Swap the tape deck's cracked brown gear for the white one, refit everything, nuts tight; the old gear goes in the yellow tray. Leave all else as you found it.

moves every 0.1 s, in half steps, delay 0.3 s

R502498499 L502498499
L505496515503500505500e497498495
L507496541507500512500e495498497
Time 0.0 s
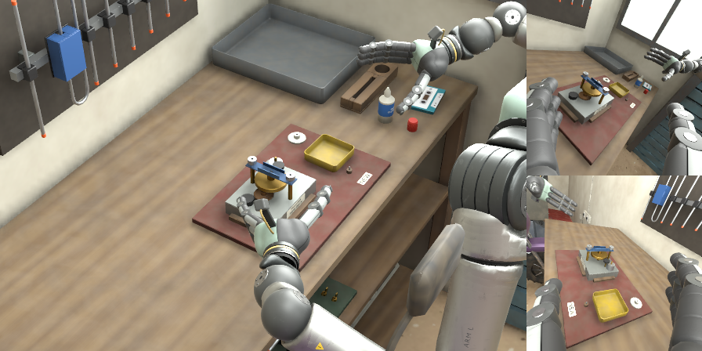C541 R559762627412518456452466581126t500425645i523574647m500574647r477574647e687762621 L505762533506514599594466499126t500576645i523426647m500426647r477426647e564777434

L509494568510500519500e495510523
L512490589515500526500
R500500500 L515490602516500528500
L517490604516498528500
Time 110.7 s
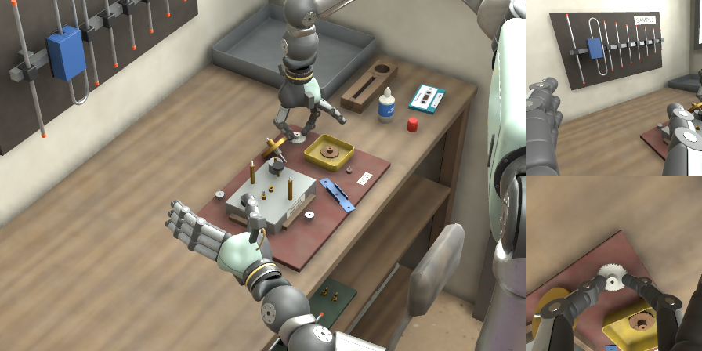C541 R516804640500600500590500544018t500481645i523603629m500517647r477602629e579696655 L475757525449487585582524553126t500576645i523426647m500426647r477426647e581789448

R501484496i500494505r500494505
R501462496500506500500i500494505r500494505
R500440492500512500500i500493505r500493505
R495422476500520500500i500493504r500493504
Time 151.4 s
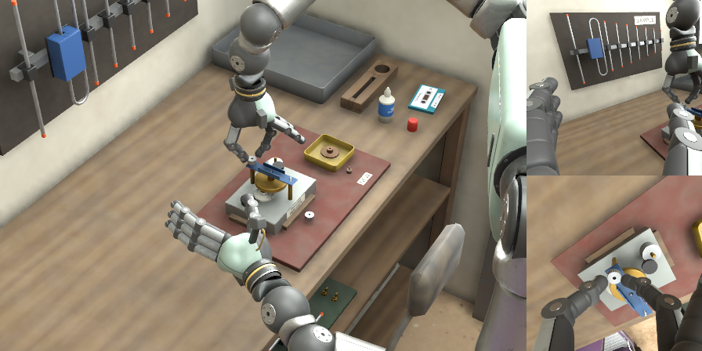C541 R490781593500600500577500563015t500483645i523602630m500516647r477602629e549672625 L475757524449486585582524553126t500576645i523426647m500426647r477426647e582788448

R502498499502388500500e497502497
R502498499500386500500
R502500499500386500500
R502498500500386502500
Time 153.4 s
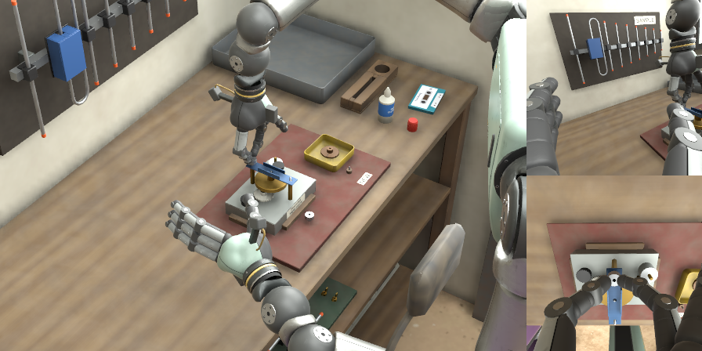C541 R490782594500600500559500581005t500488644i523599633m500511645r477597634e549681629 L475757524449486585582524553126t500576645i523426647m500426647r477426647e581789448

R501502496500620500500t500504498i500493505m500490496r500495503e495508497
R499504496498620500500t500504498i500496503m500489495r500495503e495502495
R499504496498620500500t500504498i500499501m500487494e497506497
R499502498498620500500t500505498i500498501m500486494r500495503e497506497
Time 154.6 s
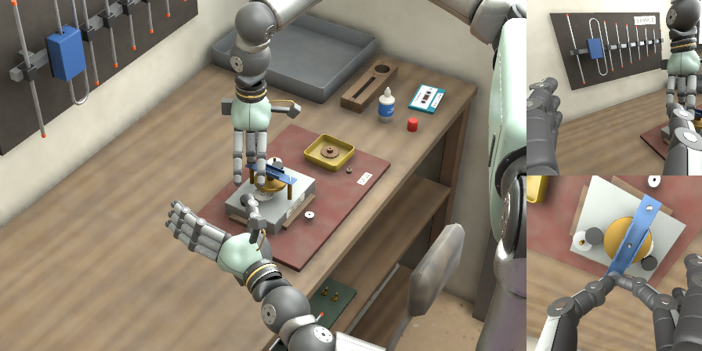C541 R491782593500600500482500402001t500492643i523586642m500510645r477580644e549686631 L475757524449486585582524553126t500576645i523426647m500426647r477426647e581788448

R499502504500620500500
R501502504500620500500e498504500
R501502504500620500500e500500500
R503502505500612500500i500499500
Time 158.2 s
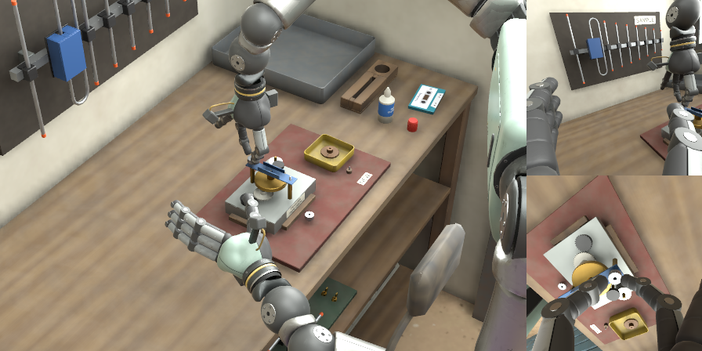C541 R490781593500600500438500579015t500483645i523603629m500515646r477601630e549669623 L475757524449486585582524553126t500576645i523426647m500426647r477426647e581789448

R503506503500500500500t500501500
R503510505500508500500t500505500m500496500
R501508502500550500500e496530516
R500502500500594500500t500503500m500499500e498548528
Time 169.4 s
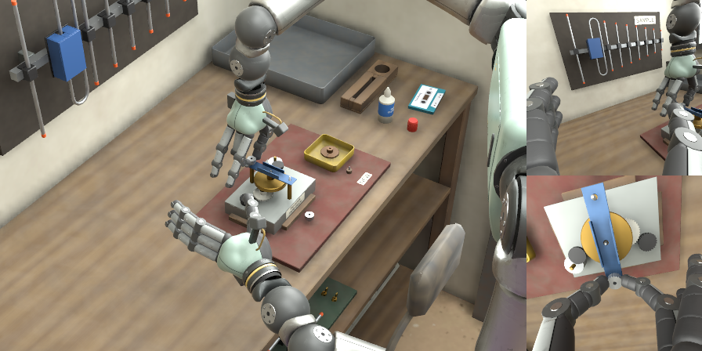C541 R491784594500600500428500430012t500485644i523589640m500514646r477585642e549686631 L475757524449486585582524553126t500576645i523426647m500426647r477426647e582788448

R502498500500504500500t500516493m500475488r500498501
R502498500500526500500t500518492i500498501m500473486r500497501e499498498
R502498500500546500500i500498501m500472485
R502498500500556500500i500498501e499490496
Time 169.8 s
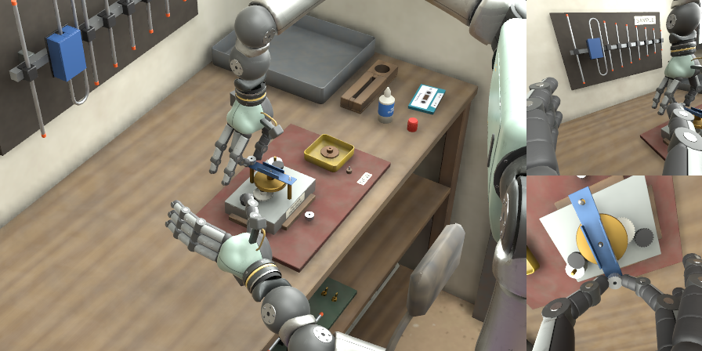C541 R491784594500600500423500436012t500485644i523585642m500515646r477581644e549687631 L475757524449486585582524553126t500576645i523426647m500426647r477426647e582788448

R502498500500554500500i500498501
R501498502500536500500
R501498502500514500500
hold
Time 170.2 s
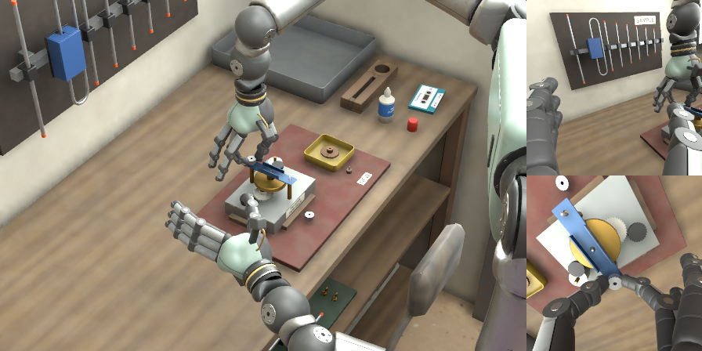C541 R491784594500600500408500460011t500485644i523583643m500514646r477578645e549686631 L475757524449486585582524553126t500576645i523426647m500426647r477426647e581789448

hold
hold
hold
hold
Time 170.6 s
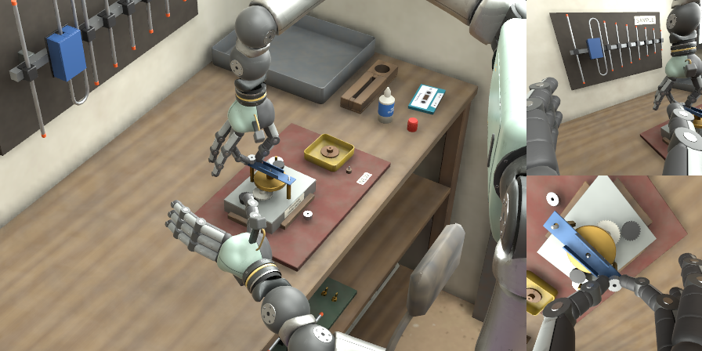C541 R491784594500600500403500474010t500486644i523582644m500513645r477578645e549686631 L475757524449486585582524553126t500576645i523426647m500426647r477426647e581789448

Ri500499500m500475487
Rt500508497m500487495
Rt500499500i500501500m500499500
Ri500501500m500501500
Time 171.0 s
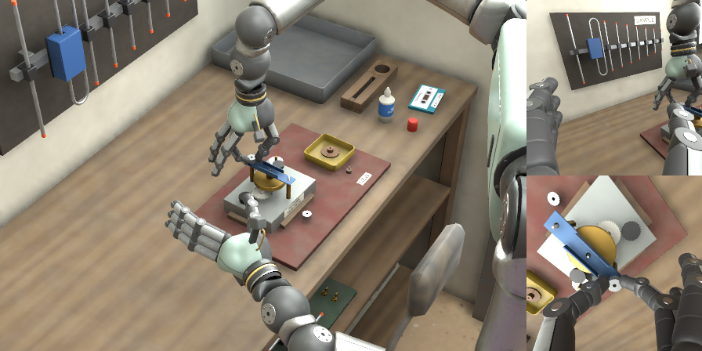C541 R491784594500600500403500474009t500486644i523582644m500513645r477578645e549686631 L475757524449486585582524553126t500576645i523426647m500426647r477426647e581789448

Rt500499500
Rt500499500m500500499
Rt500498500m500501500
Rt500496500m500503500
Rt500496500
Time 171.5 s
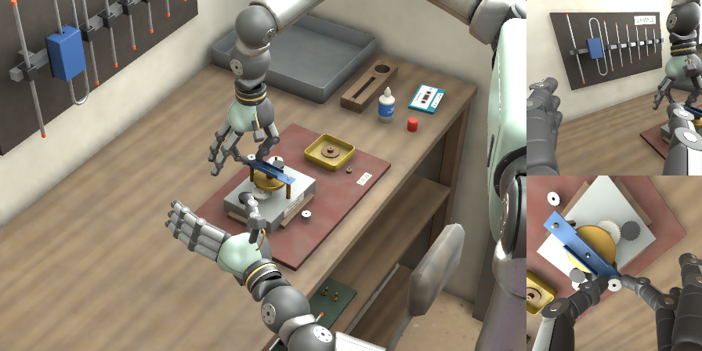C541 R491784594500600500403500475013t500484644i523582644m500515646r477578645e549686631 L475757524449486585582524553126t500576645i523426647m500426647r477426647e581789448

Rt500496500
Rm500499499
R502492499t500493501i500505497m500502500r500506497
R502478499i500511493m500501500r500513493
R512462493500490500500t500494501m500502501e506474499
R524452485500474500500t500499501i500511492m500502501r500512493e513452497
R543458473500460500500t500501500i500510492r500511493e517450498
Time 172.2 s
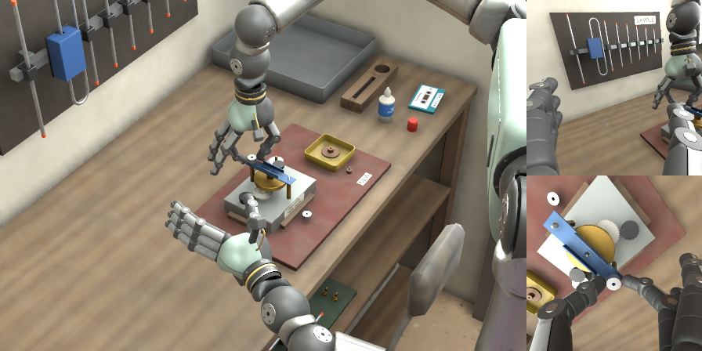C541 R491782594500600500403500475022t500478644i523586642m500518646r477583642e549685631 L475757524449487585582524553126t500576645i523426647m500426647r477426647e582789448

R561472459500450500500i500509493r500510493e518466504
R570494453500446500500t500501500i500507495r500508494e511484505
R571518451500446500500i500504497
R568540454500452500500
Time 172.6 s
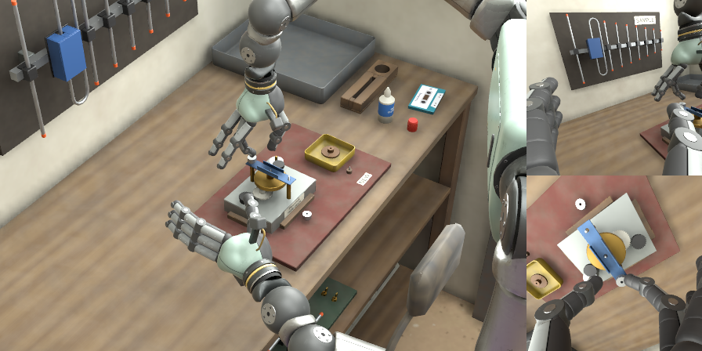C541 R497775589500600500411500454025t500477645i523597634m500520647r477596635e552677631 L475757524449486585582524553126t500576645i523426647m500426647r477426647e582789448

R561556459500456500500
R551568465500462500500i500501499r500501499
R539572472500472500500
R527566482500482500500i500502498
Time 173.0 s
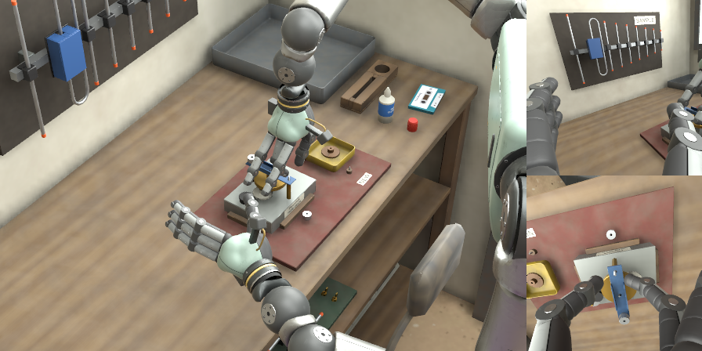C541 R512780579500600500436500423025t500478645i523601630m500520647r477602630e553676633 L475757524449486585582524553126t500576645i523426647m500426647r477426647e581789448

R517550490500488500500
R509528496
hold
R502500499
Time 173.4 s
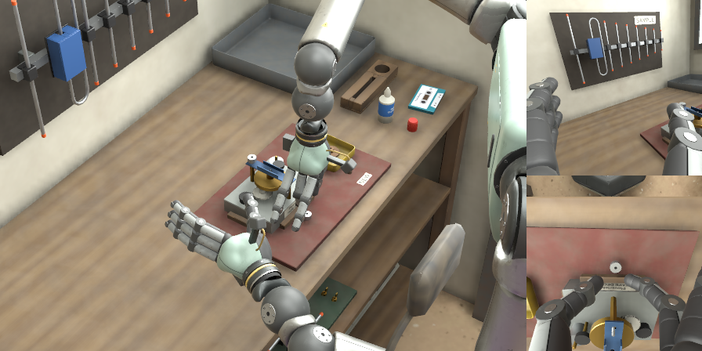C541 R519795574500600500452500412025t500478645i523601631m500520647r477602629e549685631 L475757524449487585582524553126t500576645i523426647m500426647r477426647e581789448

hold
hold
R496498499
R492500500
R492506500
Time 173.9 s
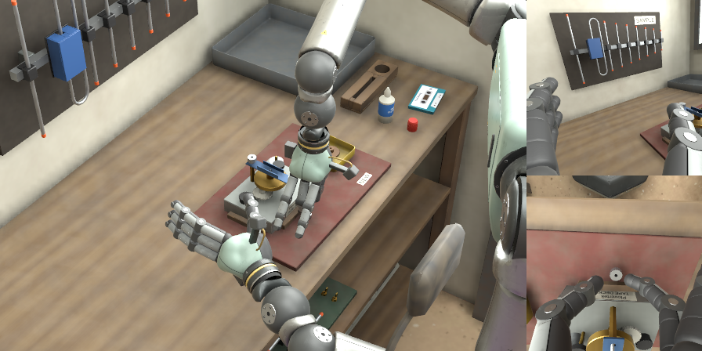C541 R520797574500600500453500412025t500478645i523601631m500520647r477602629e548687630 L475757524449486585582524553126t500576645i523426647m500426647r477426647e581789448

R496512501
R500516500
R502518499
R502518500
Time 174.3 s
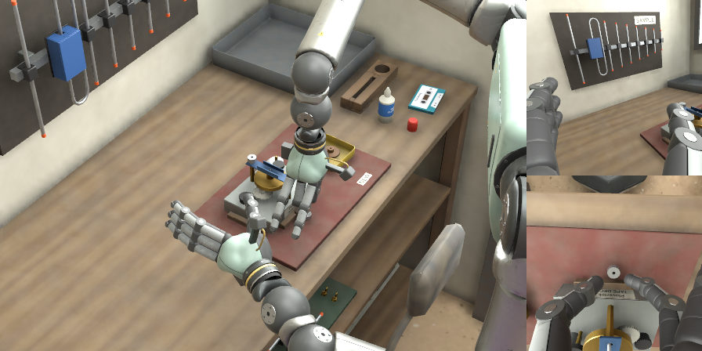C541 R518799574500600500453500412025t500478645i523601631m500520647r477602629e547688630 L475757524449486585582524553126t500576645i523426647m500426647r477426647e581789448

R502516500i500502498
R502512500t500504500m500496500
R502506500t500505500m500495500
Rt500505500m500495500
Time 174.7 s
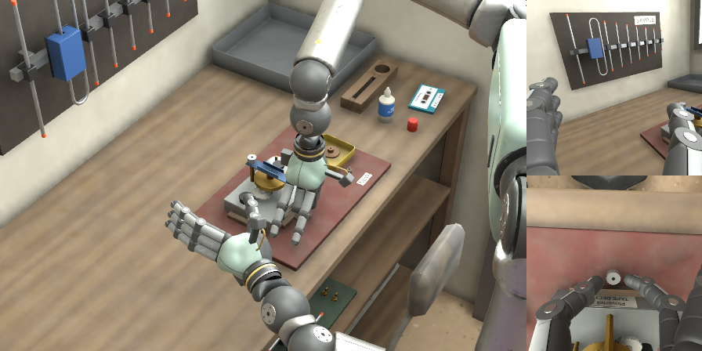C541 R518803574500600500453500412025t500478645i523601631m500520647r477602629e546690629 L475757524449486585582524553126t500576645i523426647m500426647r477426647e581789448

Rt500505500m500495500
Rt500505500m500495500
Rt500501500m500499500
Rt500504498i500502498m500493497r500499501
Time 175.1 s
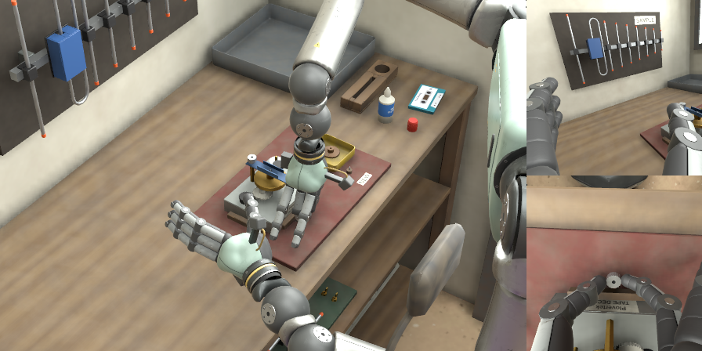C541 R518804574500600500453500412015t500482645i523600631m500515647r477602629e546692629 L475757524449486585582524553126t500576645i523426647m500426647r477426647e581789448

R502496499t500507497i500499501m500487494r500495504
R502490499t500510496i500495504m500483493r500494505
R502474500500490500500i500493505m500485493r500494505
R500452500500476500500t500510496i500493506m500485494r500494505
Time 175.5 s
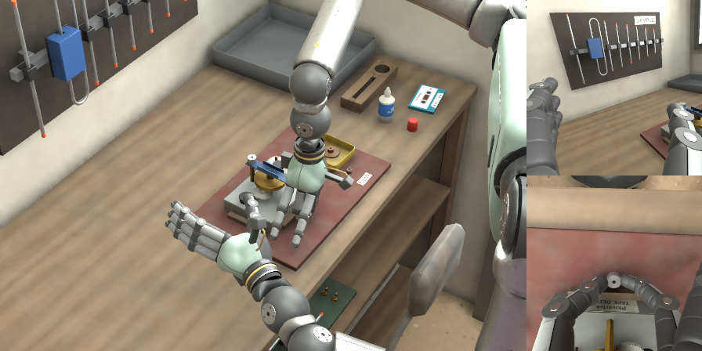C541 R518804574500600500453500412012t500484645i523600632m500514646r477601630e546692629 L475757524449486585582524553126t500576645i523426647m500426647r477426647e581789448

R500434500500460500500i500493505r500494505
R500422502500442500500i500493504r500493505e516442500
R497420503502428500500i500494504e518440500
R497428503502420500500t500510496i500495503e519446498
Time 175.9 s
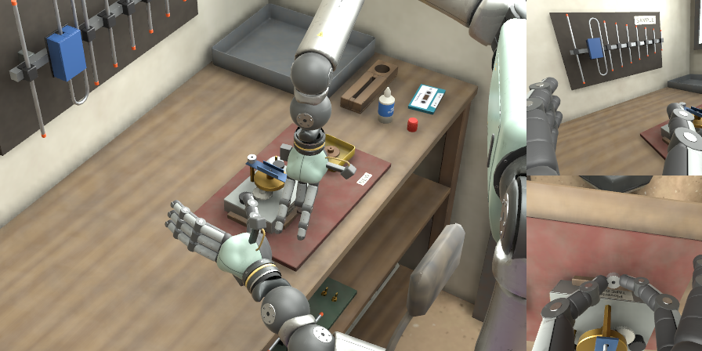C541 R518797574500600500464500407011t500484645i523593637m500513646r477595635e547688630 L475757524449486585582524553126t500576645i523426647m500426647r477426647e581789448

R497436505500412498500i500494503r500496502e517452496
R495446505500408498500i500496502r500496502e515458495
R493454504502402500500i500497501r500496502e514462493
R494462507502400500500i500497501r500495503e514466493
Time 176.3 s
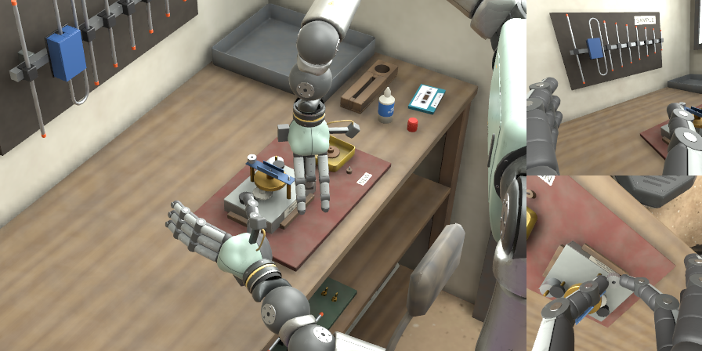C541 R517780575499600500519500402011t500484644i523586642m500513646r477589640e552676630 L475757524449486585582524553126t500576645i523426647m500426647r477426647e582789448

R494468507500398500500e512470493
R493472504500396500500i500496502r500496502
R492478506502396500500
R492484506502394500500
